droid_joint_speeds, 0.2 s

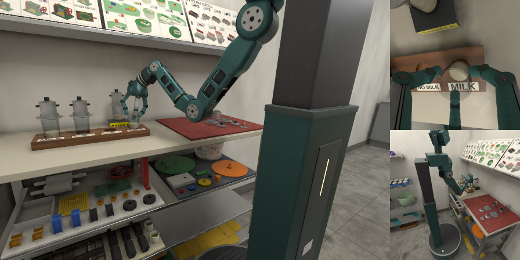R joints -23 29 104 20 -82 161, 544 255 95, 17 18 -97, -65 -72 -25, 51, tips 0 -34 152, 30 17 152, -29 17 152. Torso joints 636. Base. Camera -342 496 266, 80 -54 -26, -55 -84 3

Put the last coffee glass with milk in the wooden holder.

[0.00, -0.03, -0.03, 0.01, 0.05, -0.02, 0.74, 0.000, -0.045, 0.010, 0.060, 0.030, 0.015, -0.061, 0.025, 0.015, 0.000, 0.000, 0.000, 0.00]
